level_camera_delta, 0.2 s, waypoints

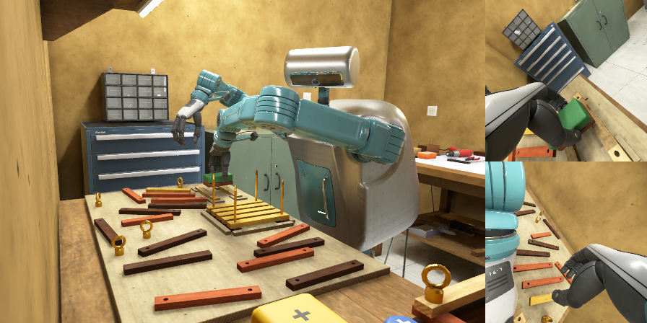R -176 141 1173, 0 100 0, -67 -1 -74, 36, tips 15 21 124, 22 73 126, 4 72 126. L -72 264 1177, 0 100 0, 46 0 -89, 43, tips 15 -18 124, 21 -76 125, 4 -77 125. Base. Camera 338, 0 18 98, 100 -1 0

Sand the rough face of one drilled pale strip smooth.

R500500500500500500501t500500501i500500500m500500500 L500516500500500501485t502476495i499516497m500508498 B500500500
